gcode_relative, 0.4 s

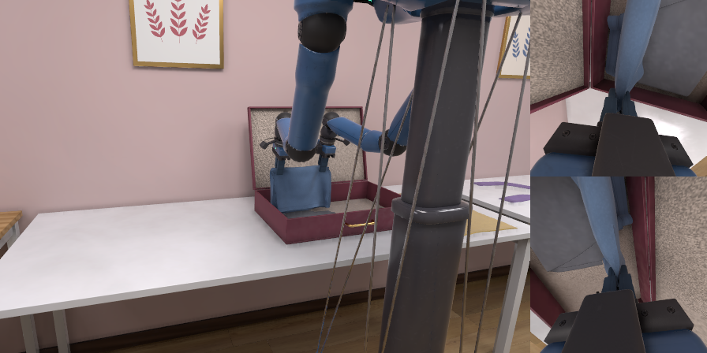R 620 -93 215, 25 0 -97, 97 0 25, 8. L 620 111 215, 26 -1 -97, -97 1 -26, 12. Base. Camera -757 638 566, 92 -31 -25, -32 -95 2

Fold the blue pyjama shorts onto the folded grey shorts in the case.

T1 G91 G1 X-21.9 Y0.0 Z-13.4 A0.0 B0.0 C0.0 S5.7
T2 G91 G1 X-22.1 Y0.1 Z-12.7 A0.0 B0.0 C0.0 S6.1
